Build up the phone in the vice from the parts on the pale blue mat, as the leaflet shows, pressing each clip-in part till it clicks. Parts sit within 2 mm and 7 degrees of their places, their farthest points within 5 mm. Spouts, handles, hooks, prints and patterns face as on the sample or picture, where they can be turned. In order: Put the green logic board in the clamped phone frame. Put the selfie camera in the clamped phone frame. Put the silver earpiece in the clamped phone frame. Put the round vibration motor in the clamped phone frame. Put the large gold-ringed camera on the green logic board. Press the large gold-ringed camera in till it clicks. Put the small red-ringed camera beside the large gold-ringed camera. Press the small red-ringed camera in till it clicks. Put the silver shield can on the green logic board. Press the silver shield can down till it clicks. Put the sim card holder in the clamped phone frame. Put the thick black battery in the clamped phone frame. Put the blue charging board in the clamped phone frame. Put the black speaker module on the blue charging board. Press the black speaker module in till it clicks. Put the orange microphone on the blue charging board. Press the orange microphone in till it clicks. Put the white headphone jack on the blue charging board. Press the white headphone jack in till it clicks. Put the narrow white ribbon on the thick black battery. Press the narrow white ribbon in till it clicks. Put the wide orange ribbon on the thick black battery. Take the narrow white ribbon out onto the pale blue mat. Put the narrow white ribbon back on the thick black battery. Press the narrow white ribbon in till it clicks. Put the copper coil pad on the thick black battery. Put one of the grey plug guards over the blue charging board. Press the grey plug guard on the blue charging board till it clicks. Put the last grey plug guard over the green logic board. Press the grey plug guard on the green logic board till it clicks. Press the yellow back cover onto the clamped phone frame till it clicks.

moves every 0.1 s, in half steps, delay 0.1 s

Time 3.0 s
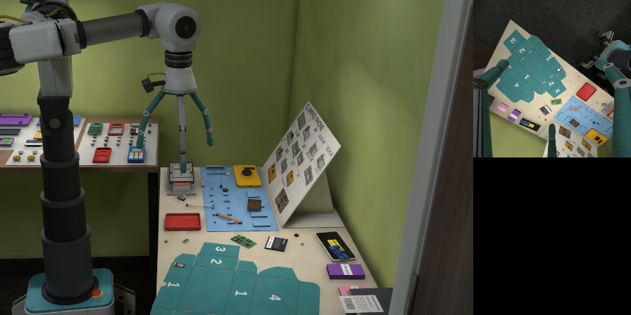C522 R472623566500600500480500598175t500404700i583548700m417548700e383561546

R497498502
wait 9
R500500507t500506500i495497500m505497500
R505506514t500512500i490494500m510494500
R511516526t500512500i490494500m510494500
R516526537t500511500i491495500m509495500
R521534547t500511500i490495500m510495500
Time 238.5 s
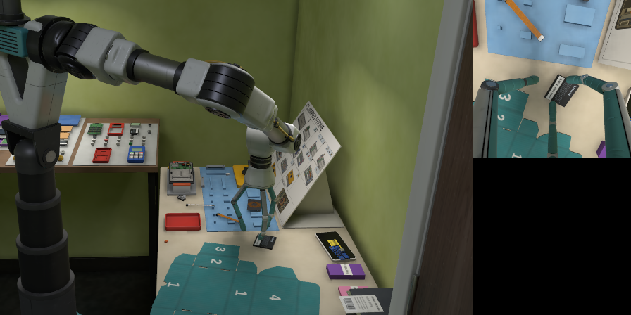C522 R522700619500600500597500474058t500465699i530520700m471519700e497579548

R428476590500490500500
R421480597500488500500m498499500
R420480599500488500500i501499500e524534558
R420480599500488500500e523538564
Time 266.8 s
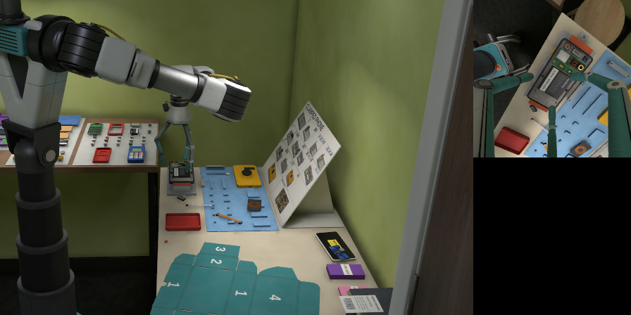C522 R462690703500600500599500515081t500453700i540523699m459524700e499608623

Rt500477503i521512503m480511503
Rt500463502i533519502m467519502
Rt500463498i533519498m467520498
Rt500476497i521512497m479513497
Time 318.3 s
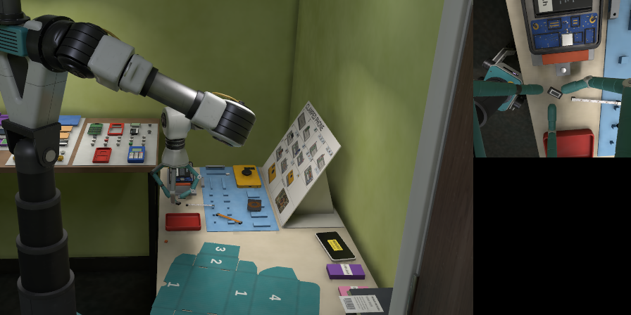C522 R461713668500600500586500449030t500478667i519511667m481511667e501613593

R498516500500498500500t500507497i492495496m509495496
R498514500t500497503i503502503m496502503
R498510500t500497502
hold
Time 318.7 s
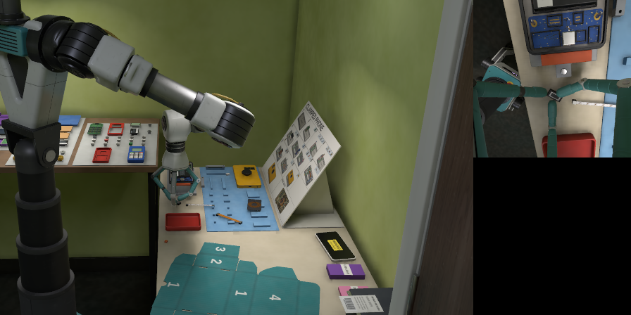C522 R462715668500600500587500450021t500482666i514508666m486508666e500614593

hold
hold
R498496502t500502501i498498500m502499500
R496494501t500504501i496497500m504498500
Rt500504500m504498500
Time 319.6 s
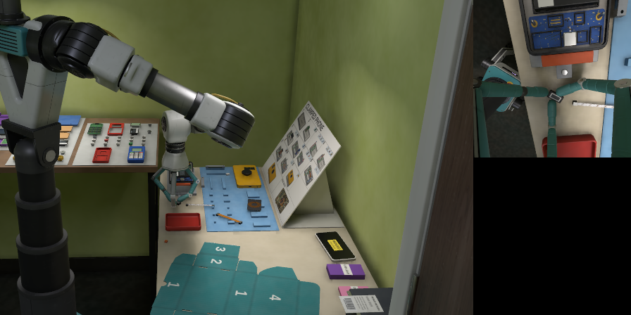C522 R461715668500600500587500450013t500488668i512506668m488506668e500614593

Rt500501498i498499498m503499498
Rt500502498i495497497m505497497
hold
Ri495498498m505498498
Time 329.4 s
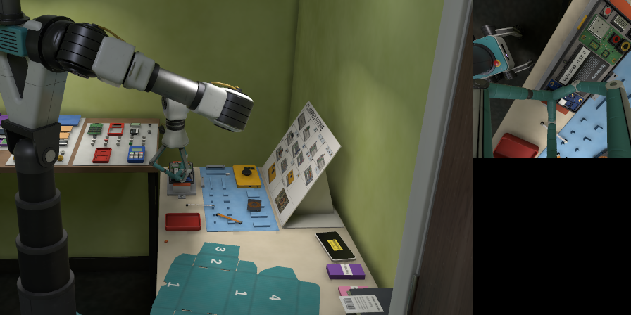C522 R460704688501600500599499514000t500497664i504502665m495502665e501611612

R496486499i470483477
hold
hold
hold
R498488498t500522483i472484478m529484478
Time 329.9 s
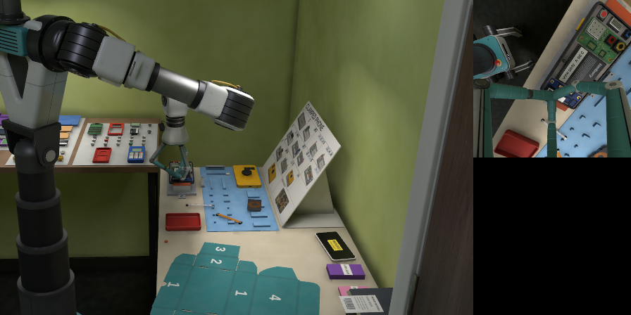C522 R460702688501600500599499514000t500497665i504502666m496502665e501610612

R497480493500502500500t500510491i484491488m516491488
R497476477500514500500t500491499i504503499m496503499
R498478459500528500500t500479502i517511502m484511502
R498486445500538500500t500481503i517512503m483511503
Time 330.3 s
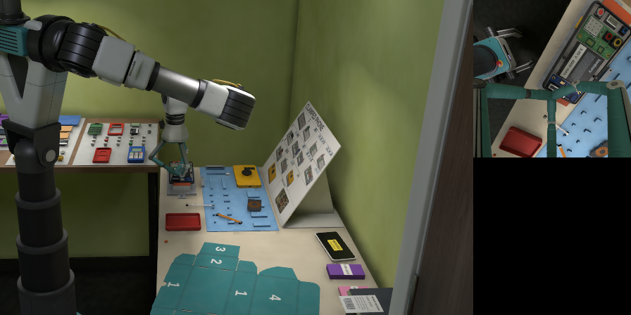C522 R460699685501600500600499507010t500486665i509505665m491505665e502609609

R497494439500542500500
R497502437500544500500t500498501i504502501m496502501
R497506437500544500500
R499506437500544500500i500499500
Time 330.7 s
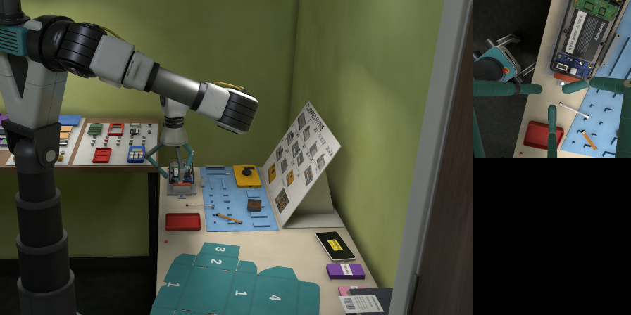C522 R460699674501600501598500480036t500476667i521513668m479513668e503608598

R498508435500544500500
R497506437500544500500t500501500i499499499m501499499
R497508437500544502500
R497506437500544502500m501499500
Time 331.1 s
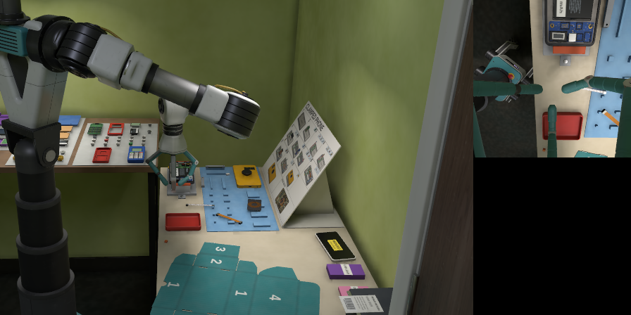C522 R460700663500600501589500454035t500476667i521512667m479512667e503607588

R497506437498544500500
R495506437498544500500
R497506439500544500500
R497508437500544500500
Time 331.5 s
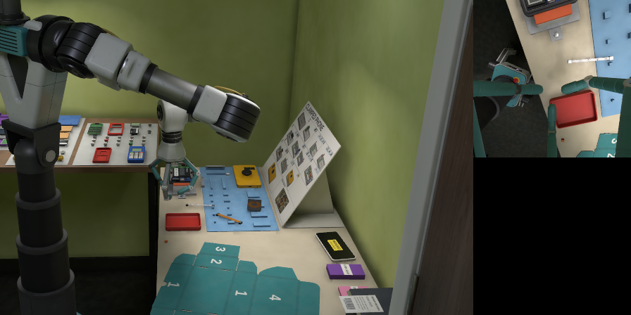C522 R460702651500600500572500431034t500477667i520512667m480512668e503604577

R497508437500544500500
R497508437500544500500
R497506437500544500500
R497506437500544500500
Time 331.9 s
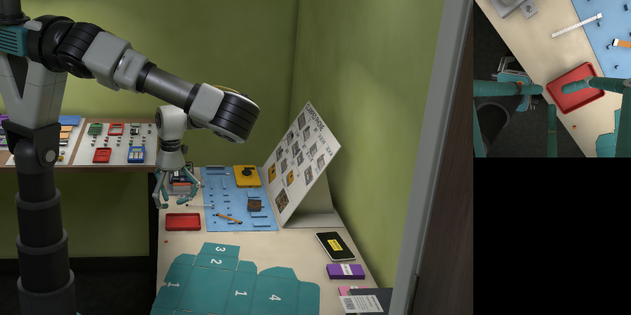C522 R460704640500600501551500414034t500477667i520512667m480512668e501600567

R497506437500544500500
R497506437500544500500
R497506437500544502500
R497506437500544500500
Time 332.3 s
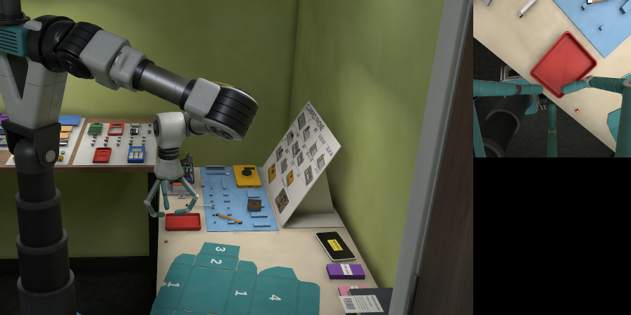C522 R460705628500600501525501403034t500477667i520512667m480512668e499594558

R497508437500544500500
R497510437498544500500
R497512439500544500500
R496518443500544500500
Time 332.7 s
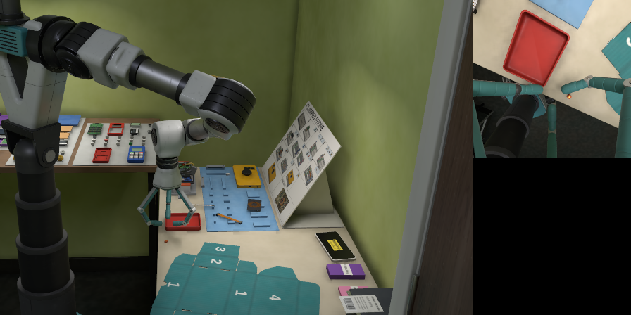C522 R460707617500600501497501400034t500477667i520512667m480512668e497587551

R498524449500540500500
R497528467500528500500
R497526481500516500500
R497516493
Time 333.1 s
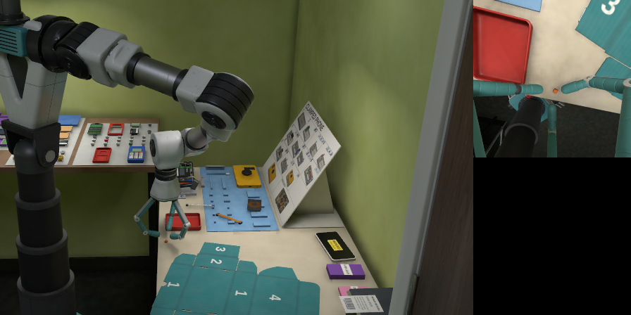C522 R460712610500600501478501402034t500477667i520512667m480512668e496585549

hold
hold
hold
R498500502t500503500i498499500m503499500
R499504504500498500500t500505500i496498500m504498500
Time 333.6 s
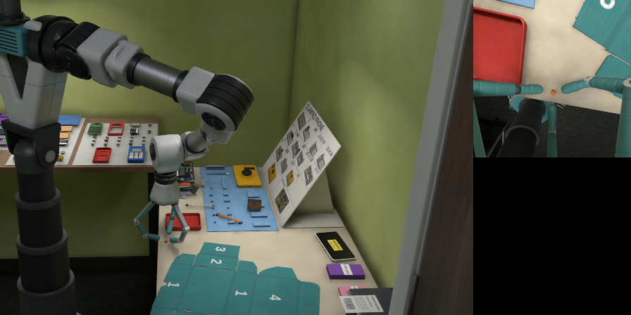C522 R460713610500600501477501403033t500477667i520512667m481511668e496586549

R499510504500496500500t500505500i496498500m504498500
R499512504t500502499i497498499m503498499
R498512502498496500500t500508495i491494495m510494494
R498508502t500500501i499499500m500499500
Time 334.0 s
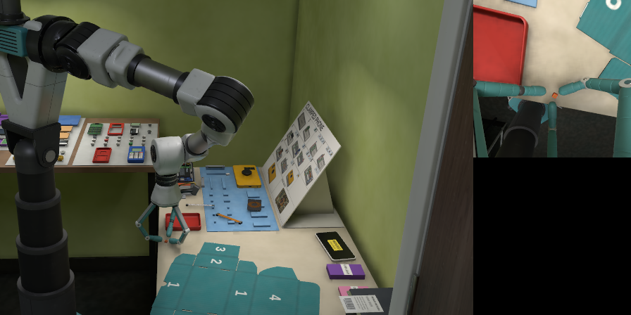C522 R461715610500600501479501402018t500484665i514508665m487508666e496588550

R496504501500498500500t500498502m497501502
hold
hold
R498500500i501501501
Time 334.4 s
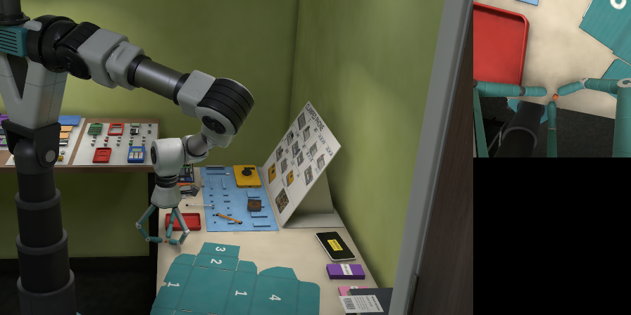C522 R460716611500600501480501402022t500483666i515509667m485508667e497588550

Rt500498502
Rt500501501i498499500m502499500
Rt500504501i496498500m504498500
Rm504498500
Rt500504501i496498500m504498500
R496500497t500504501i496498500m504498500
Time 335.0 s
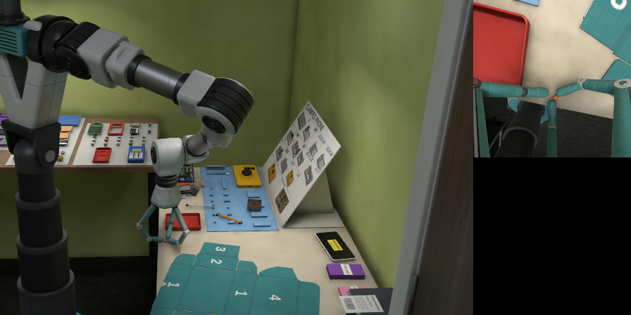C522 R460716611500600501480501402012t500488667i511507667m489506667e497588550

Ri496498500m504498500
Rt500501500i498499499m502499499
Rt500501499i497498498m503499498
hold
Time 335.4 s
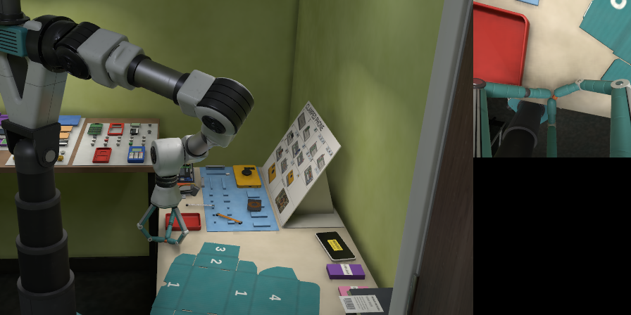C522 R460716611500600501480501402007t500491666i509505667m491504667e497588550

hold
hold
R498490500
R498478502
R500464514500510500500
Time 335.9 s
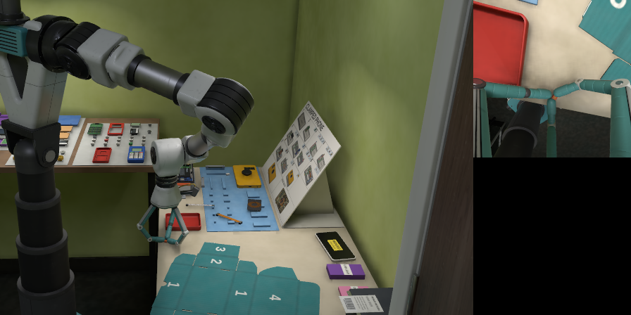C522 R460715610500600501480500402006t500492666i510504667m491504667e496587550

R501458531500520500500
R502466543500524500500
R499480530
hold
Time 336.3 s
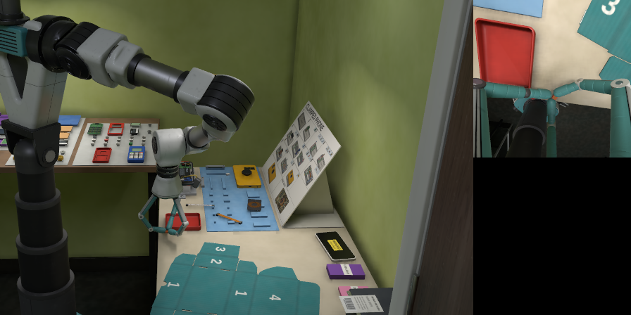C522 R461709616500600501470501405006t500492666i510504667m491504667e497588551

R498498502500502500500
hold
hold
hold
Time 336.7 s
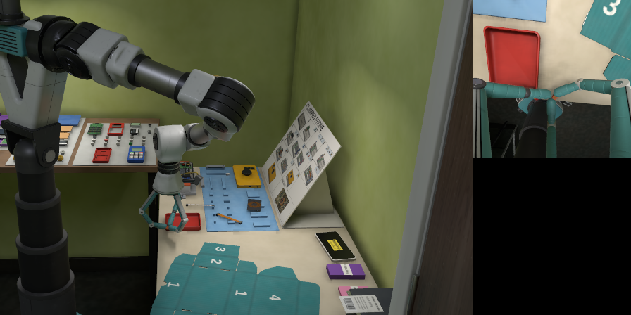C522 R461709617499600501468500405006t500492666i510504667m491504667e497588551

R498494512500504500500
R499492522500510498500
R501490533500514498500
R501490536498518500500
R504488555500526500500
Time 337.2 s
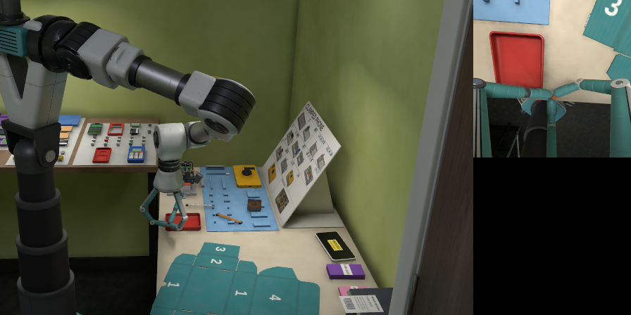C522 R462708621500600501462501407006t500492666i510504667m491504667e498591554

R507486576500534500500
R507486590500540500500
R508486594500542500500
R508486596500544498500
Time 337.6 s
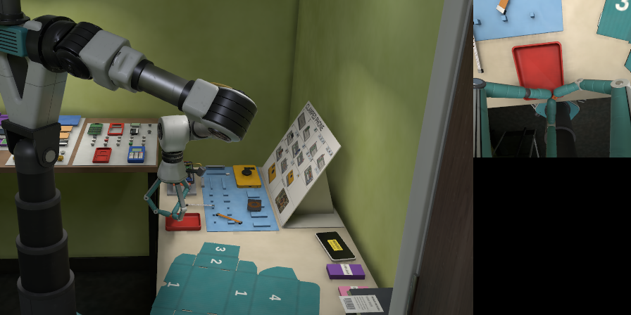C522 R463706634500600500444500417006t500492666i510504667m491504667e500599562

R508486596500544498500
R508486596500544500500
R508484594500544500500
R508484594500544500500
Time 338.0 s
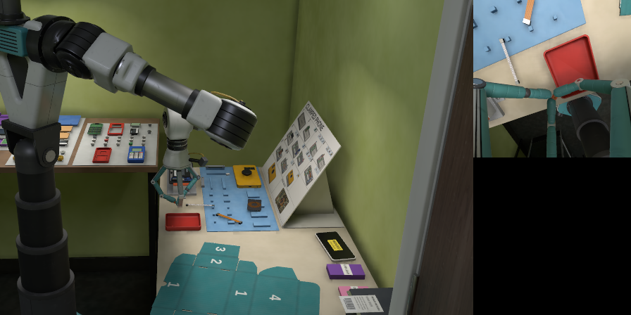C522 R465704651500600500423500436006t500492666i510504667m491504667e500609575

R506484594500542498500e499534571
R508486594500542498500e499528575
R508486594500542498500
R508486594502544500500
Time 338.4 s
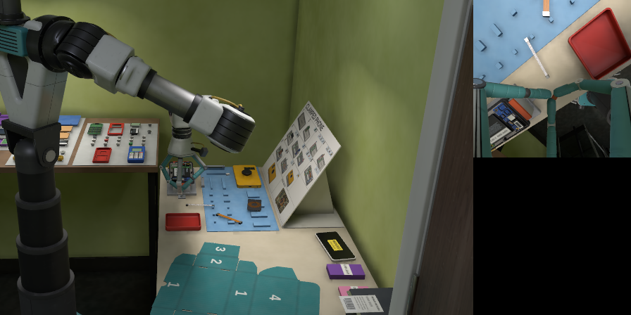C522 R467701668500600500409500459006t500492666i510504667m491504667e500615590

R508488592502544500500
R508498584500540500500
R505506572500532498500
R503516547500520498500
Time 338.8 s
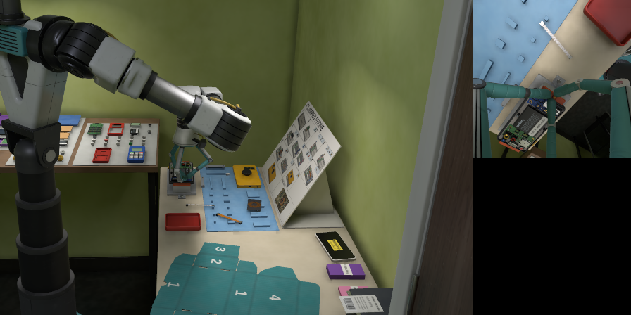C522 R469700685499600500401499484006t500492666i510504667m491504667e497620603

R501518522502510498500
R499512506
hold
R498500500
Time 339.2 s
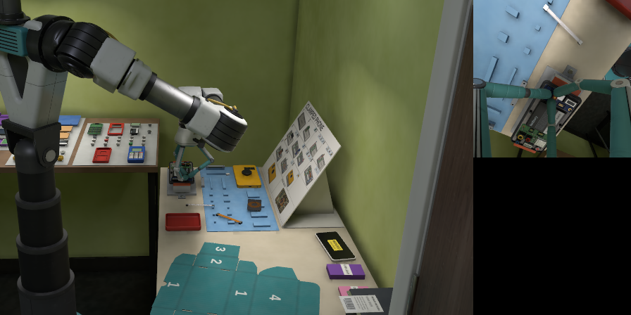C522 R470703689500600500400500490006t500492666i510504667m491504667e496622605

hold
hold
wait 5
R498500500498498500500
R498502500498496500500
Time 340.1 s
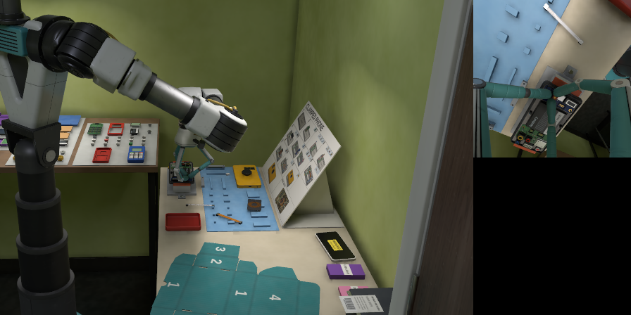C522 R470704689500600500400500490006t500492666i510504667m491504667e496622605

hold
R498500500
R498498500500498500500
R498500500
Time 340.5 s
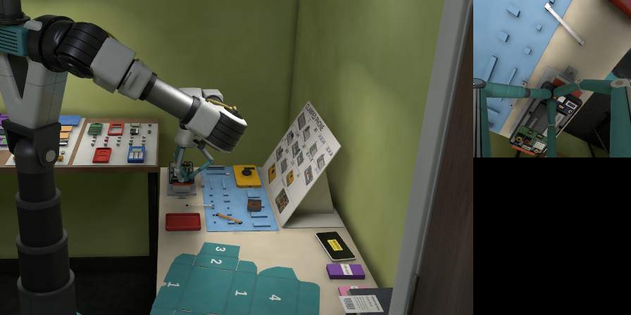C522 R470704689500600500401500488006t500492666i510504667m491504667e496622605

R498502500
R498504500
hold
hold
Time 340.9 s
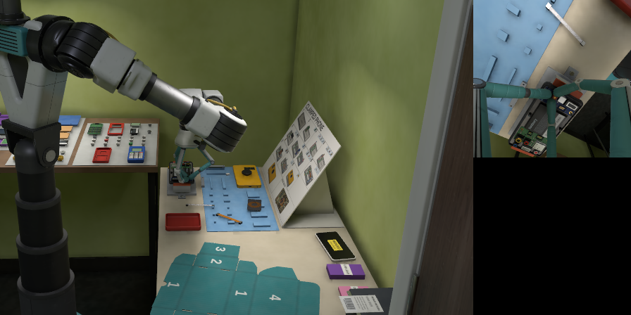C522 R470705689500600500401500488006t500492666i510504667m491504667e496622605

R498500500
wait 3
R498498500t500499500i498500499
Rt500497501i500501500m500501500
Rt500494501i502503500m498503500
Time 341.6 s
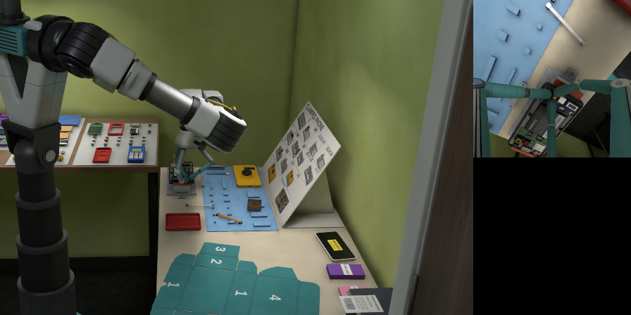C522 R470705689500600500401500488007t500491666i510504667m491504667e496622605

R498496500i503503501m497503501
R498492500t500496501i503503501m496503501
R498490500t500497502i502501501m498501501
R498486500
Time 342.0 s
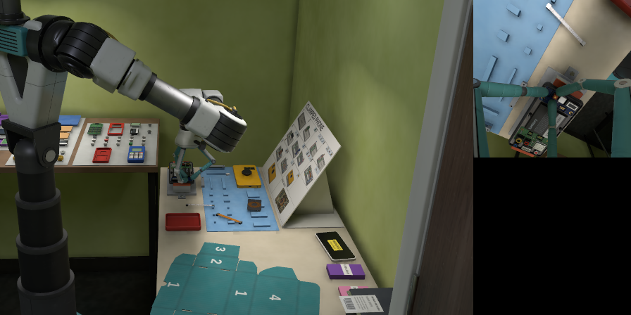C522 R470704689500600500401500488017t500485667i513508667m487508668e496622605

R498486500
Rt500501500
hold
hold
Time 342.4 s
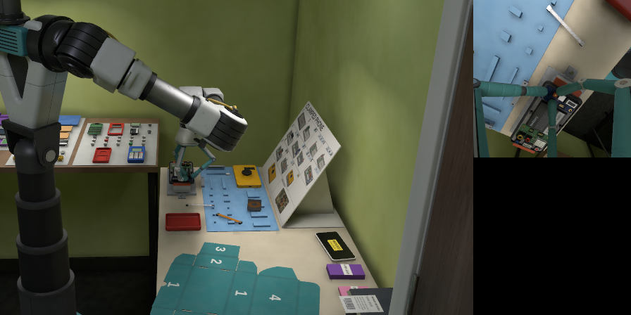C522 R470703689500600500401500488017t500486668i513507668m487508668e496621605

R494496499t500503500i497499500m503498500
R492496499t500506500i495498500m505497500
Ri495497500
Rt500506500i496497500m505497500
R496504499t500506500i496497500m505497500
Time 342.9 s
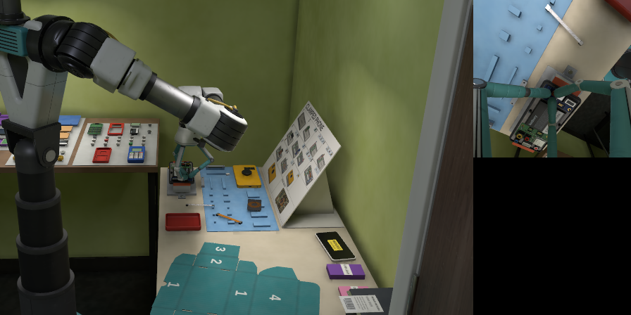C522 R470703689500600500401500488004t500492668i508504668m492504668e496621605

R496512499t500505500i496497500m505497500
R498518500t500501499i499499499m501499499
R498520498t500504497i496498497m504497497
R498524498m504498498
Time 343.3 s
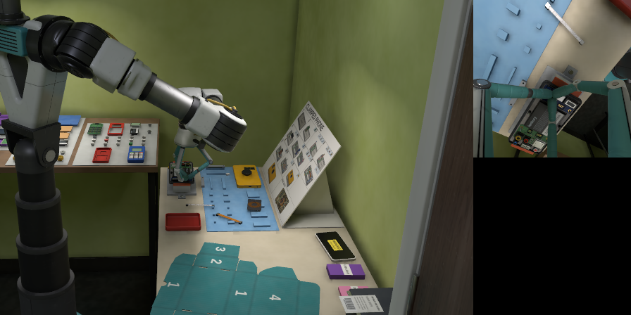C522 R469704689500600500401500488000t500495668i506503666m495503666e496622605

R498526498t500508496i491496497m509495497
Rt500508496i490495497m509494497
Rt500505498i494497500m506497500
R498512498
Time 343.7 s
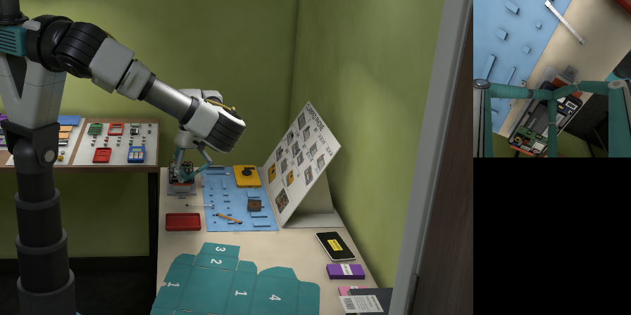C522 R469705690500600500401500488000t500496666i506503664m495503665e496622605

R499502496
R499490496
R498480498
R496480497i494497498m506496497
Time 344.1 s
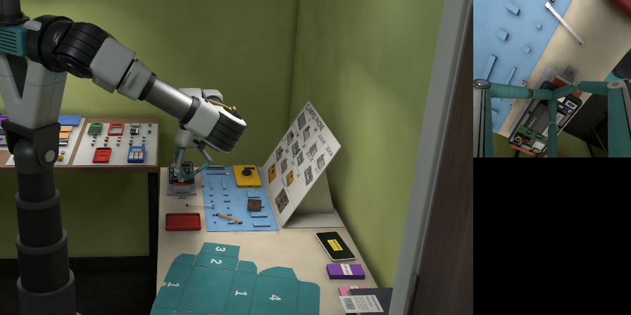C522 R470704689500600500401500488000t500496668i505503667m496503667e496622605

R496484499t500506497i493496497m506495496
Rt500507496i493496496m507495496
Ri492495496m508495495
Rt500508495i491495495m509494494
R498496500
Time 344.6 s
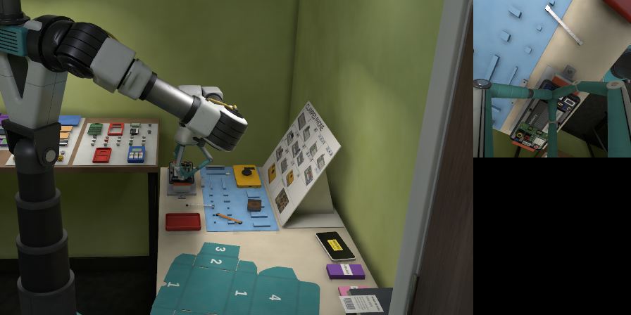C522 R469702689500600500401500488000t500496668i505503667m495503667e496621605

R498488500t500501497i497498497m503498497
R500480502500498500500t500489499i507504499m492504499
R503476505500488500500t500481500i515509501m485509500
R507480509500474500500m486508501
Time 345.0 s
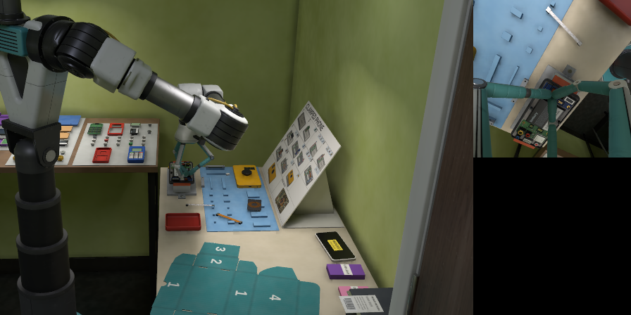C522 R470700690500600500401500486016t500485667i512507666m488507666e497620605

R510486514500462498500t500492501
R512492516500456498500
R514494516500454500500
R514496516500454500500
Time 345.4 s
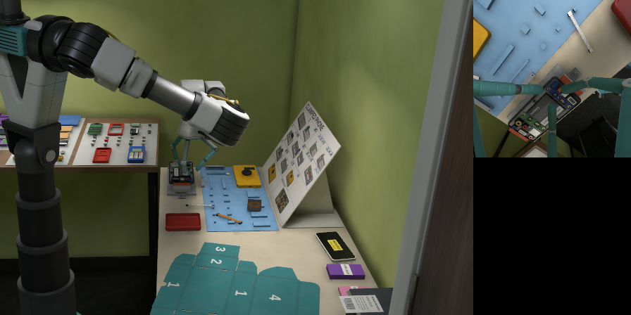C522 R472698692500600500408500461033t500477668i520512668m480512667e498618608

R514498516502454500500
R514500516502454500500
R514500516502454500500
R514500516502454500500
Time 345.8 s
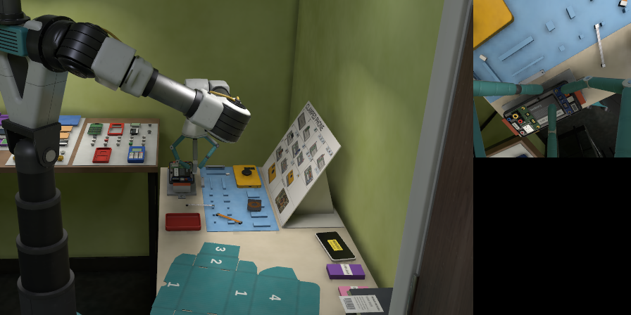C522 R475698695500600500423500436033t500477668i520512668m480512667e498617609

R513500518502454498500
R514502516502454498500
R514502516500454500500
R514502514502454500500
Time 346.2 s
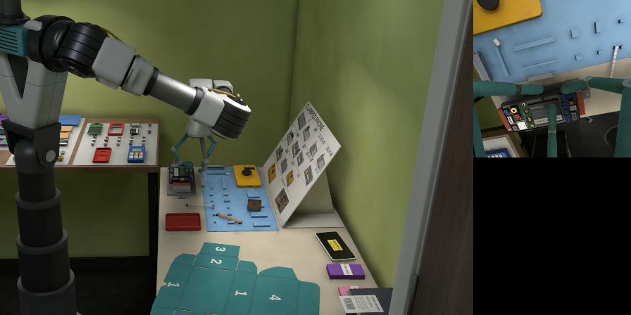C522 R478699698500600501444501417033t500477668i520512668m480512667e499615612

R514502516502456500500
R514502516502456500500
R514502516502454500500
R514502516502454500500
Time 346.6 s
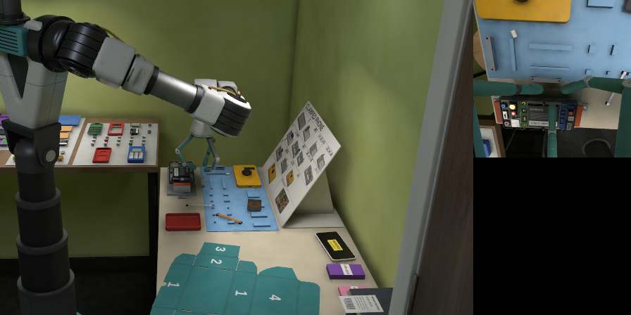C522 R481700701499600502470501405033t500477668i520512668m480512667e499614614

R514502516502454500500
R514502516502454502500
R514502516502454502500
R514502516502454502500
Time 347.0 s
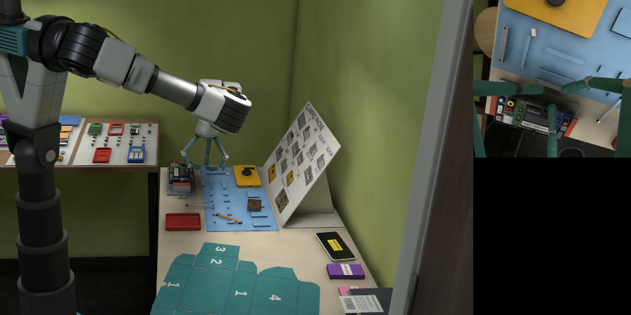C522 R484701705497600502498502400033t500477668i520512668m480512667e499613616

R514502516502454502500
R514502516502454502500
R514502516502454502500
R514502516502454502500
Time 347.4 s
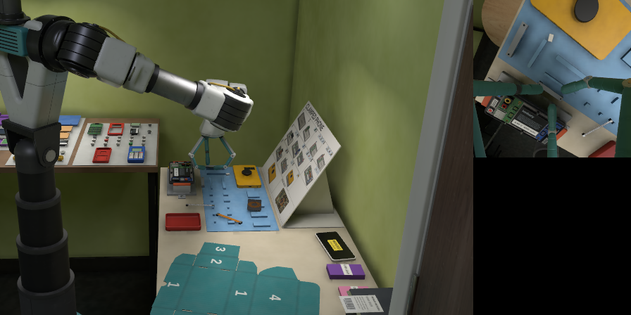C522 R487701708495600502527503404033t500477668i520512668m480512667e498613619

R514502516502454502500
R514502516500454502500
R514502516500454502500
R513502518500454502500
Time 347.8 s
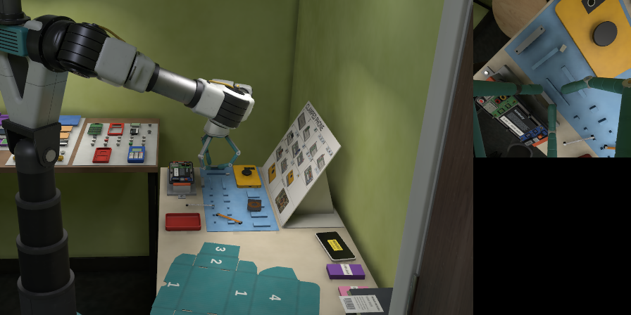C522 R490702711493600500553504415033t500477668i520512668m480512667e497612623

R514502516499454504500
R514502516499454504500
R514502516499454504500
R513502518500454502500
